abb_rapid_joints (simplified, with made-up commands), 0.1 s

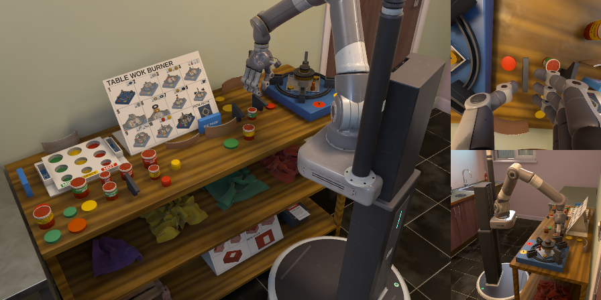R joints 49 31 35 102 -34 63 -107, 566 -175 104, 1 7 -100, 12 99 7, 28, tips 0 -27 176, 30 24 178, 0 25 178, -30 25 178. Torso joints 742. Base. Camera -421 1128 1010, 54 -59 -60, -75 -65 -4
MoveAbsJ [48.6,31.0,35.5,102.2,-34.1,62.9,-106.5], v10, fine, tool0;
g_MoveTo 28.1;
Set_thumb [0.0,-26.9,175.7];
Set_index [30.3,24.1,177.9];
Set_middle [0.0,24.5,178.3];
Set_ring [-30.3,24.5,178.3];
Set_torso [742.0];
Set_base [0.0,0.0,0.0];

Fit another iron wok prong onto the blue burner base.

MoveAbsJ [48.0,32.5,34.6,103.5,-34.3,59.4,-104.6], v150, fine, tool0;
g_MoveTo 28.4;
Set_thumb [0.0,-27.0,175.7];
Set_index [30.3,24.2,177.8];
Set_middle [0.0,24.1,178.2];
Set_ring [-30.3,24.6,178.3];
Set_base [-0.1,0.0,0.0];
